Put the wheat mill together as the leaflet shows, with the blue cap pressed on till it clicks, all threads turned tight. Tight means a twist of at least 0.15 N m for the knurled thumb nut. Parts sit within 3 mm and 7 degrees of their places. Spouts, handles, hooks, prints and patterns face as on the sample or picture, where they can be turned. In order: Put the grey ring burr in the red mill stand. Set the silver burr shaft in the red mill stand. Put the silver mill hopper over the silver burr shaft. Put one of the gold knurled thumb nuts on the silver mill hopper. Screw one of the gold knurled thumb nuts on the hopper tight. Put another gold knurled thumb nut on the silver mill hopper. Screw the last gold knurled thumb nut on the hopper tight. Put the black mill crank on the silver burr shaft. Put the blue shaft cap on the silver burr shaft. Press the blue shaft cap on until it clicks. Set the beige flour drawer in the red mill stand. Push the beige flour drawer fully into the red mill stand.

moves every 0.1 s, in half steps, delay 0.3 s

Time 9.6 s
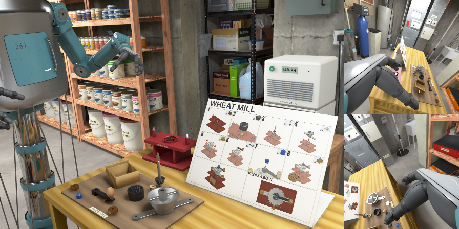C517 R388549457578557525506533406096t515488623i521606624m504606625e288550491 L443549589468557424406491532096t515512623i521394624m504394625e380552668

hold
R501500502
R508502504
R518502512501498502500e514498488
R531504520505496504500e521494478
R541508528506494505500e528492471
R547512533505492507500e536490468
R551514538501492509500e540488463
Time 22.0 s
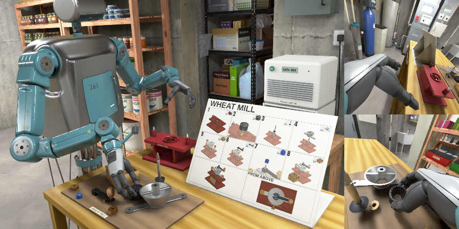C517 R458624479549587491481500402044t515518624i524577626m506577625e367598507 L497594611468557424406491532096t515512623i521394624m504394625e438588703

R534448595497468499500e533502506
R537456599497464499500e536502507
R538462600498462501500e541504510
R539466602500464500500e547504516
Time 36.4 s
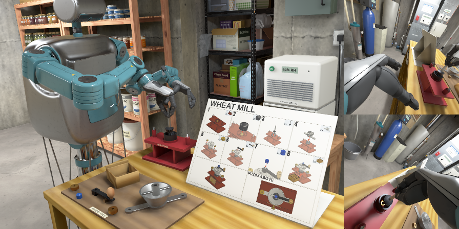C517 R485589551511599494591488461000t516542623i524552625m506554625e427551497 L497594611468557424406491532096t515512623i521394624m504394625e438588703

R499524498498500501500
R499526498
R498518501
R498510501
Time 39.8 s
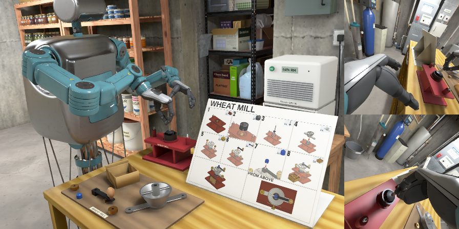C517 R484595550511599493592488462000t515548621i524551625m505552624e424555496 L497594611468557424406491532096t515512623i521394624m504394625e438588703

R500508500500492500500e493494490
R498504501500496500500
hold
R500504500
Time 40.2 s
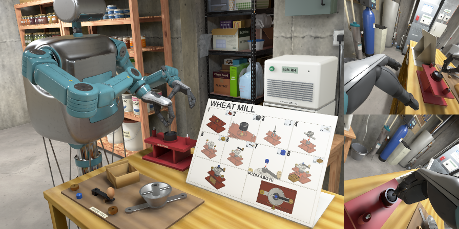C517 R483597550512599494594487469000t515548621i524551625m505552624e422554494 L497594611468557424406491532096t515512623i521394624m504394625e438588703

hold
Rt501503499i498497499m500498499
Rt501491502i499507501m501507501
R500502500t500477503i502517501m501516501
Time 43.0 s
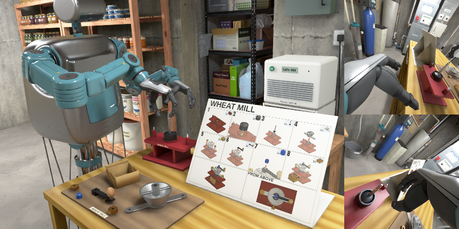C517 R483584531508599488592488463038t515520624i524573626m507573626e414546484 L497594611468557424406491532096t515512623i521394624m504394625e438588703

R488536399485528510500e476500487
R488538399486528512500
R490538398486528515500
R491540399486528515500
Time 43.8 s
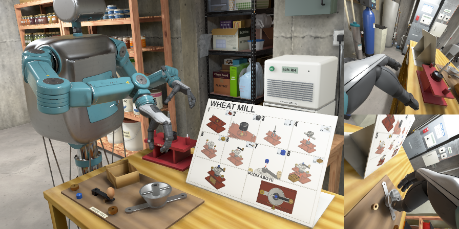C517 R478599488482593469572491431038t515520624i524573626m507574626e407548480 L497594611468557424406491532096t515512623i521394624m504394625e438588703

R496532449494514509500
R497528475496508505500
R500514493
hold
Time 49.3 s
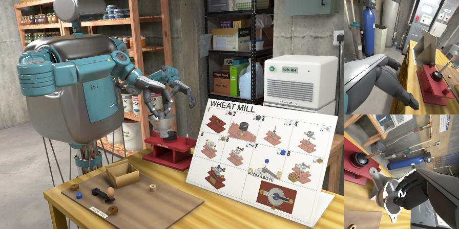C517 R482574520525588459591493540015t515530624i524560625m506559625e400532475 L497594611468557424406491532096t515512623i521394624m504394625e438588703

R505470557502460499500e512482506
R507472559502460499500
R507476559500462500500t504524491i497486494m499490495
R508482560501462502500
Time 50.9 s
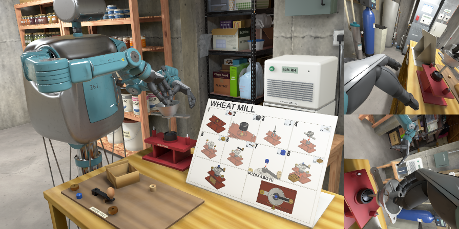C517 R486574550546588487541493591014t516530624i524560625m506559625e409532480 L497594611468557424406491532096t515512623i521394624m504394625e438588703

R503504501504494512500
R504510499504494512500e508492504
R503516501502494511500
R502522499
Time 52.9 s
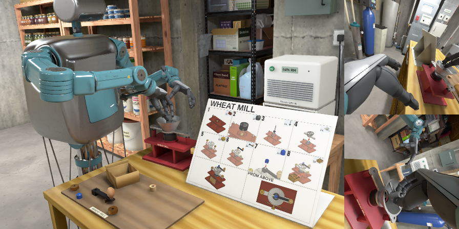C517 R486590550539592491539492592015t515530624i525560625m506559625e410540481 L497594611468557424406491532096t515512623i521394624m504394625e438588703

Ri496484494m500492497
hold
hold
Rt501512497i499492497m500496498
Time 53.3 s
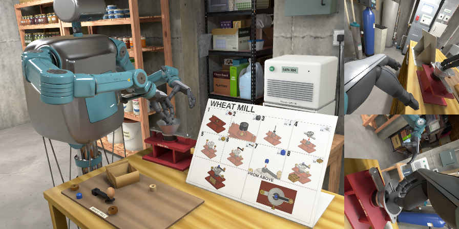C517 R486592551539592491539492592016t515529624i524561625m506560625e410541481 L497594611468557424406491532096t515512623i521394624m504394625e438588703

Rt501500500i501500500m499500500
Rt500499500i501501500m500501500
Rt500499500i500501500m500502500
Rt500499500i500502500m500502500
Rt500498500i500503500m500503500
Rt500492500i500509500m500511500
Ri500509500
Rt500496500
hold
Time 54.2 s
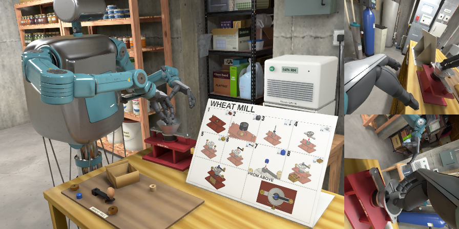C517 R486592551539592491539492592026t515525624i524566625m506566626e410541481 L497594611468557424406491532096t515512623i521394624m504394625e438588703

hold
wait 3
R500486500
R500472500
R500454500
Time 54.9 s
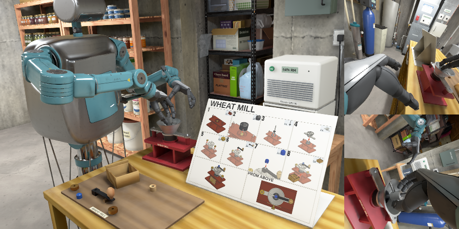C517 R486592551539592491539492592037t515521624i524572625m506573626e410541481 L497594611468557424406491532096t515512623i521394624m504394625e438588703

R499444498e497466495
R487444492499500503500e489462491
R471454483502502506500e474470484
R446482467501502509500e450486474
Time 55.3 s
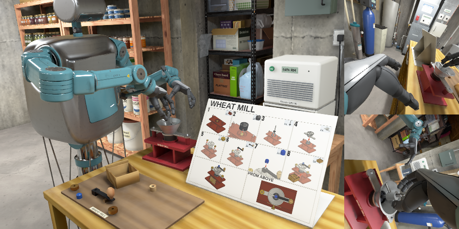C517 R486585551539592491539492592037t515521624i524572625m506573626e410536480 L497594611468557424406491532096t515512623i521394624m504394625e438588703

R425508452502500511500e425500465
R415528444502500511500e414510467
R414538445502500511500e406514470
R415544447502500513500
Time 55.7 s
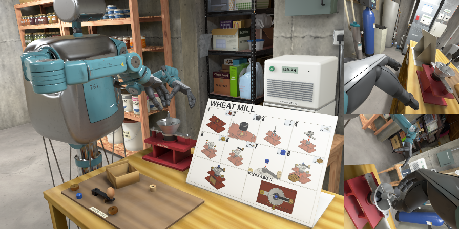C517 R478579546535593491540494592037t515521624i524572625m506573626e400533475 L497594611468557424406491532096t515512623i521394624m504394625e438588703

R416546446502500513500
R416548446502502513500
R415548444504502512500
R418550445504500512500
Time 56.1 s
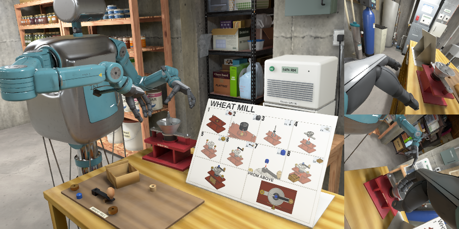C517 R459587534527596493540495591037t515521624i524572625m506573626e380536470 L497594611468557424406491532096t515512623i521394624m504394625e438588703

R418550445502500513500
R420548444502500513500
R419548442502502513500
R419550442504502512500
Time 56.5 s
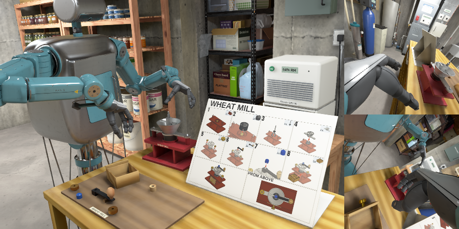C517 R442597523519598495541496591037t515521624i524572625m506573626e360537470 L497594611468557424406491532096t515512623i521394624m504394625e438588703

R419550442504500512500
R420550444502500513500
R421550442501500512500
R426550446502502511500
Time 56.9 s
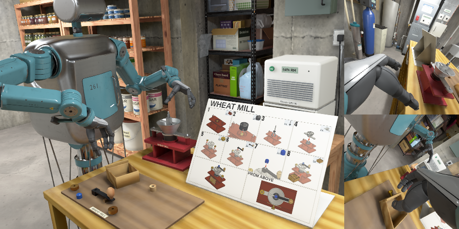C517 R424607511511599498542498591037t515521624i524572625m506573626e345536474 L497594611468557424406491532096t515512623i521394624m504394625e438588703

R437548454502502511500
R460542470501500509500
R481532484
R494518495
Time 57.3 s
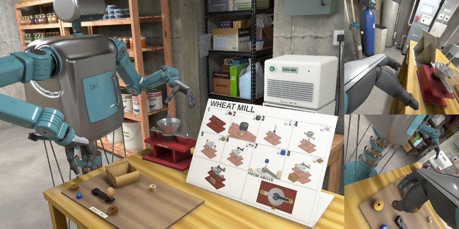C517 R408618499503600500543499590037t515521624i524572625m506573626e338534477 L497594611468557424406491532096t515512623i521394624m504394625e438588703

R499506498
hold
hold
R503512501
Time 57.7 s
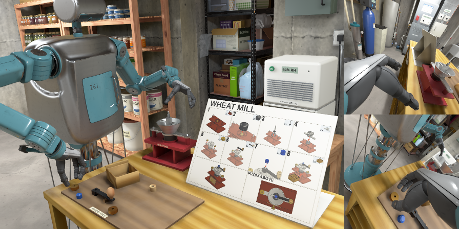C517 R404623496500600500543500590037t515521624i524572625m506573626e339534477 L497594611468557424406491532096t515512623i521394624m504394625e438588703

R502524503
R501530502
R500526500
R500516500
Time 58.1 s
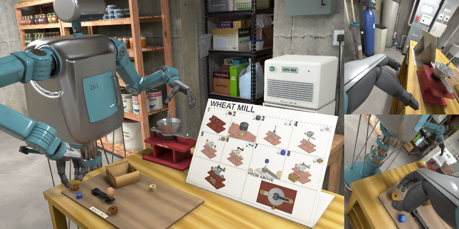C517 R404626496500600500543500590037t515521624i524572625m506573626e340535476 L497594611468557424406491532096t515512623i521394624m504394625e438588703

hold
hold
R500500500
hold
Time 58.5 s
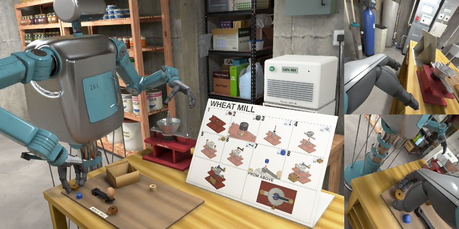C517 R404629497500600500543500590037t515521624i524572625m506573626e342536475 L497594611468557424406491532096t515512623i521394624m504394625e438588703

Rt500505500i500495500m500494500
hold
Rt500505500i500495500m500494500
Rt500504500i500494500m500494500
Rt500503500i500495500m500494500
Rt500504501i500494500m500494500
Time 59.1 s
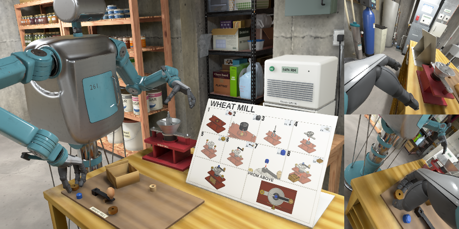C517 R404629497500600500543500590027t515525624i524567626m506567626e342536475 L497594611468557424406491532096t515512623i521394624m504394625e438588703

Rt500502500i500498500m500498499
Rt501509498i499497499m500497498
Rt502515496i499495498m500494497
Rt502516495i499493497m500493497
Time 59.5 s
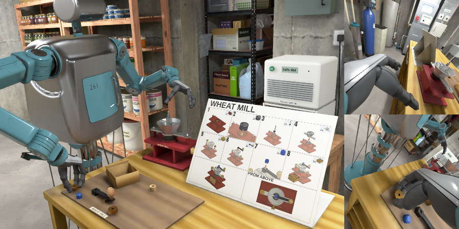C517 R404629497500600500543500590022t515526625i524563626m506563626e342536475 L497594611468557424406491532096t515512623i521394624m504394625e438588703

R500494500t501517495i499491497m500490496
R500482500
R512468504500498500500
R531458510500496500500
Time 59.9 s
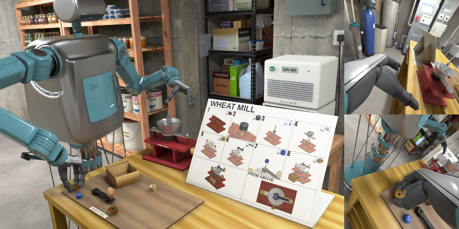C517 R404629497500600500543500590020t515528624i525563625m506563626e342536475 L497594611468557424406491532096t515512623i521394624m504394625e438588703

R555452516499494498500
R578448521499492498500
R591446527499492498500
R595448529499490498500e577508478
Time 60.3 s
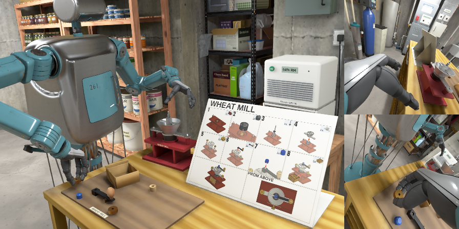C517 R410621498500600499541500591019t515528624i525563625m506563626e343536475 L497594611468557424406491532096t515512623i521394624m504394625e438588703

R595450529499490498500
R595450529499492498500
R595454532500492500500
R596456533500490500500
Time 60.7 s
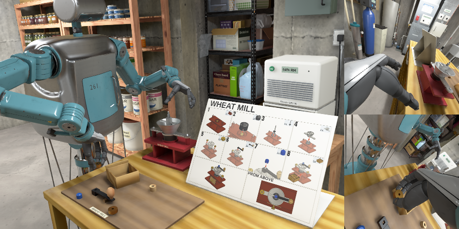C517 R430610504501600498534501594019t515528624i525563625m506563626e358538471 L497594611468557424406491532096t515512623i521394624m504394625e438588703

R597456535503490501500
R597456535503492501500e604488510
R597458535501492502500e606488519
R598460537500492500500e600490526
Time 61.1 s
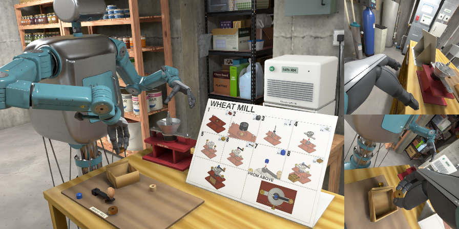C517 R450601511501600499528501596019t515528624i525563625m506563626e379538470 L497594611468557424406491532096t515512623i521394624m504394625e438588703

R596464541500494500500e599492534
R596466541e596490541
R597468542e595488549
R597474545e593492557
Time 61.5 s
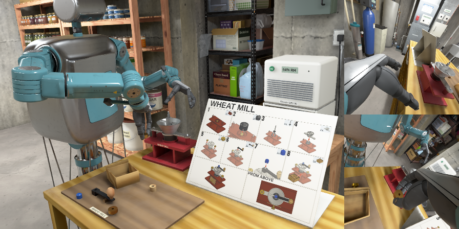C517 R470592519500600500523500597019t515528624i525562625m506563626e400536475 L497594611468557424406491532096t515512623i521394624m504394625e438588703

R597484549e593496567
R595500553e586504575
R579524548e572514572
R555550537
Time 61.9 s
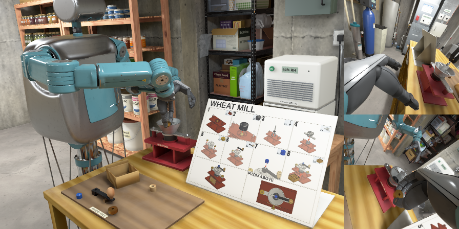C517 R490587528499600500523500597019t515528624i525562625m506563626e420534487 L497594611468557424406491532096t515512623i521394624m504394625e438588703

R532558522t502516495i498491498
R513548508
R503530501
hold
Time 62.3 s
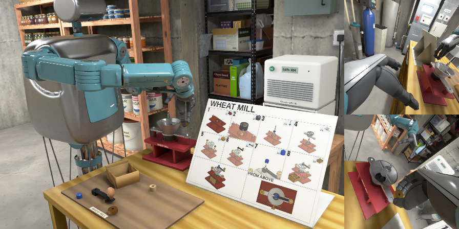C517 R503595537500600500523500597019t515528624i525562625m506563626e432539500 L497594611468557424406491532096t515512623i521394624m504394625e438588703

hold
hold
R500504500503500501500
R500508500505500504500
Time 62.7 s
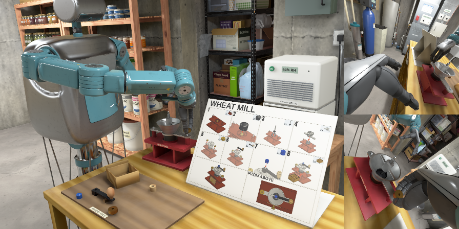C517 R503599537500600500523500597019t515528624i525562626m506562625e432541501 L497594611468557424406491532096t515512623i521394624m504394625e438588703

R500510500
R500508500
R500508500
R500508500501504502500
R500506500499522503500
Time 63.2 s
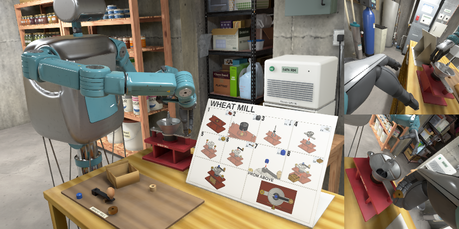C517 R503600537498600502523499597019t515528624i525562626m506562625e433543502 L497594611468557424406491532096t515512623i521394624m504394625e438588703

R499504498498544501500m499492497e469488456
R499504498500560500500
R499504498502562499500
R499504498502542499500
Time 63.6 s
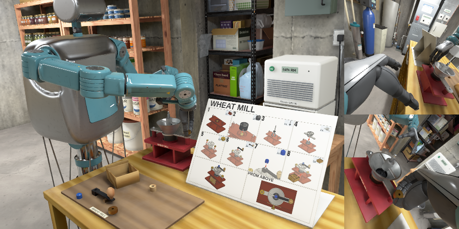C517 R503601537498600502533499595019t515528624i525562626m506562625e430542498 L497594611468557424406491532096t515512623i521394624m504394625e438588703

hold
hold
hold
Rt501509498i499496499m500496499
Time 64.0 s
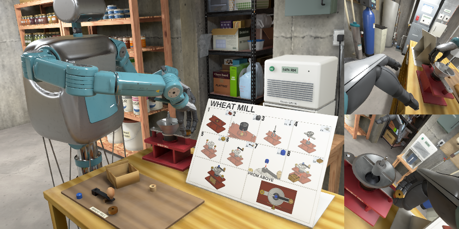C517 R503601537499600503563498578019t515528624i524562626m506562625e425539492 L497594611468557424406491532096t515512623i521394624m504394625e438588703

Rt500499500i500499500m500499500
Ri500501500m500501500
Rt500499500i500502500m500502500
Rt500499500i500502500m500502500
Rt500498500i500503500m500503500
Rt500493500i500509500m500509500
Rt500495500i499508499m500507499
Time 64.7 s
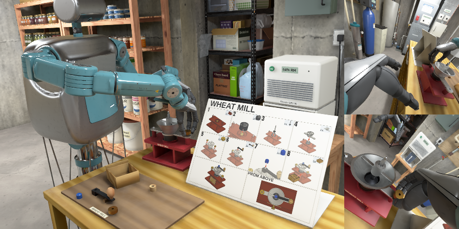C517 R503601537499600503563498578024t515526624i525564626m506564626e425539492 L497594611468557424406491532096t515512623i521394624m504394625e438588703

Rt500498500i499505499
Rm501501500
R503500505497500499500
R506500513494500499500
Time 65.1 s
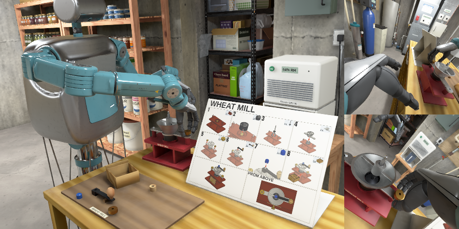C517 R503602537499600503563498578037t515521624i524572625m506572625e425539492 L497594611468557424406491532096t515512623i521394624m504394625e438588703

R503500522496500498500e511484509
R494500531e506484505
R495500535499500498500
R505502538t501505500
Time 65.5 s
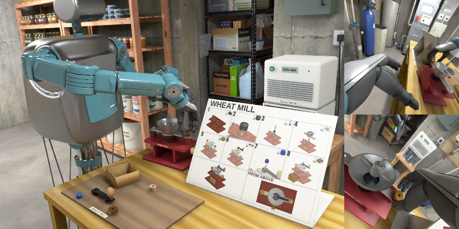C517 R504602539500600500563500578038t514519624i524573625m507572625e426538493 L497594611468557424406491532096t515512623i521394624m504394625e438588703

R520500532
R534500521t499506500
R536500502t498504499
R534502486t497503499
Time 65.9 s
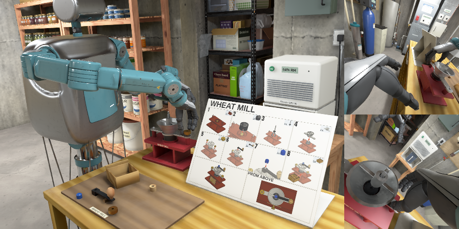C517 R505602546500600500563500578038t517520625i524573625m507572625e429537496 L497594611468557424406491532096t515512623i521394624m504394625e438588703

R525502473
R512502465t496497500
R494502463t497495501
R477502467t499494501
